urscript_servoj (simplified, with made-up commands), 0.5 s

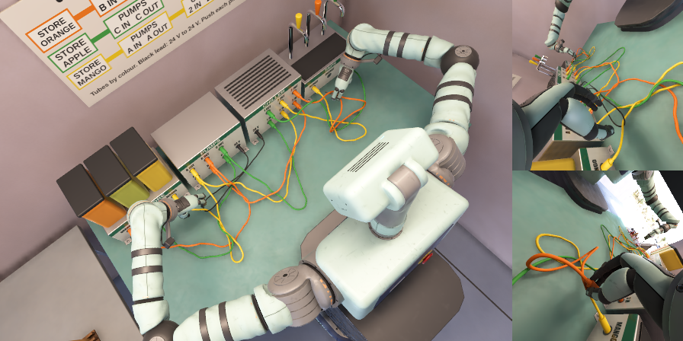R joints 64 83 -62 89 158 -90 -72, 468 -333 87, 9 4 -99, -33 94 1, 10, tips 12 29 104, 18 50 105, 4 51 105. L joints 48 85 -32 106 145 -83 -42, 452 296 147, 12 -1 -99, 2 100 -1, 39, tips 12 -13 104, 18 -65 105, 4 -65 105. Torso joints 210. Base. Camera 49 262 1104, 36 -18 -92, -64 -76 -10
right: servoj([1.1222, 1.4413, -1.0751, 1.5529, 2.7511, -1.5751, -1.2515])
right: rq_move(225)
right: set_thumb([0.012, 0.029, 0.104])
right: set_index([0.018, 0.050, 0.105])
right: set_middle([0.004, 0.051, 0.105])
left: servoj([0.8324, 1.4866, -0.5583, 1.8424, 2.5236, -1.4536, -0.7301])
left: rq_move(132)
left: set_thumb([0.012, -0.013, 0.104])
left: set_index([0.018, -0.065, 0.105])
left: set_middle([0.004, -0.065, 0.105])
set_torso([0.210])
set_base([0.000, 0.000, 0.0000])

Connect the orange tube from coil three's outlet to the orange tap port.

right: servoj([1.0662, 1.4323, -1.0605, 1.3510, 2.7222, -1.4545, -1.2266])
right: rq_move(255)
right: set_thumb([0.015, 0.046, 0.097])
right: set_index([0.017, 0.040, 0.100])
right: set_middle([0.004, 0.044, 0.103])
left: servoj([0.8340, 1.4853, -0.5594, 1.8415, 2.5229, -1.4548, -0.7288])
left: rq_move(131)
left: set_thumb([0.012, -0.014, 0.104])
set_base([0.000, 0.000, -0.0001])
